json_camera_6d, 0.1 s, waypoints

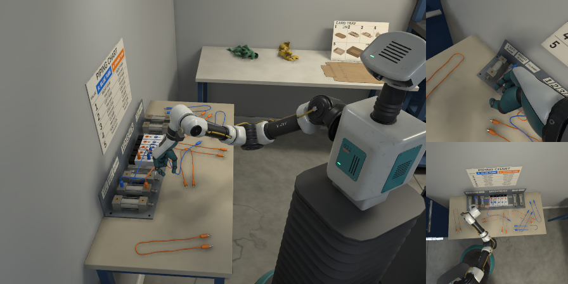R -169 112 1223, 20 87 45, -97 24 -2, 13, tips 15 27 124, 15 67 126, 6 43 74, -10 40 66, -21 39 60. Base. Camera 1864, 2 -79 -61
{"arm": {"position": [-0.169, 0.112, 1.223], "rotation": [0.127, 0.436, -0.891, -0.971, 0.240, -0.021], "gripper": 0.013, "thumb": [0.015, 0.027, 0.124], "index": [0.015, 0.067, 0.126], "middle": [0.006, 0.043, 0.074], "ring": [-0.010, 0.040, 0.066], "little": [-0.021, 0.039, 0.060]}, "base": [0.000, 0.000, 0.000]}

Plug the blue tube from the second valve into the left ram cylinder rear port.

{"arm": {"position": [-0.160, 0.092, 1.264], "rotation": [-0.028, 0.635, -0.772, -0.989, 0.094, 0.113], "gripper": 0.013, "thumb": [0.015, 0.028, 0.124], "index": [0.015, 0.066, 0.126], "middle": [0.006, 0.043, 0.074], "ring": [-0.010, 0.040, 0.066], "little": [-0.021, 0.039, 0.060]}, "base": [0.000, 0.001, 0.000]}
